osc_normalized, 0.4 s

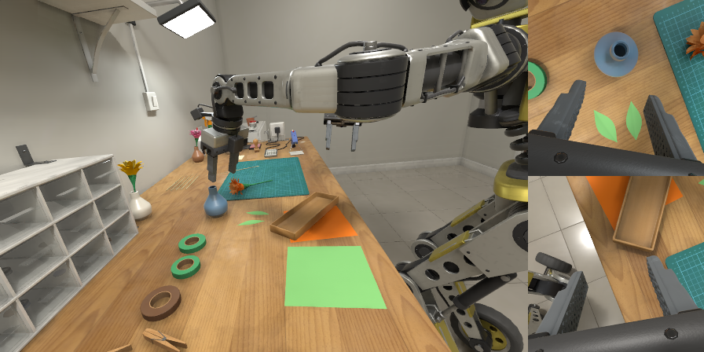R 326 231 149, -20 48 -85, 82 55 12, 60. L 475 548 136, 35 5 -94, 16 -99 1, 59. Camera -44 840 313, 73 -60 -32, -66 -74 -11

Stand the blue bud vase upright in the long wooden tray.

[-0.157, 0.419, -0.322, 0.228, 0.253, -0.561, 0.18, 0.218, 0.028, -0.081, 0.004, 0.021, 0.011, -0.07]
